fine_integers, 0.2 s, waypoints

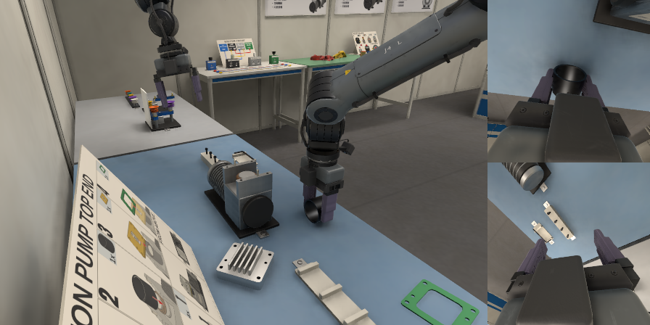R 302 -330 230, -2 16 -99, 64 -75 -14, 94. L 286 124 29, 0 0 -100, -39 -92 0, 56. Base. Camera 854 408 434, -67 -61 -42, -66 75 -3
30210,-33018,23017,-27971,-10250,-509,9400,28646,12385,2921,30751,-6301,17,5570,0,0,0

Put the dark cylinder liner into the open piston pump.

29985,-30593,22202,-26946,-13749,-396,9400,28645,12385,2947,30781,-6376,-32,4574,16,25,-13
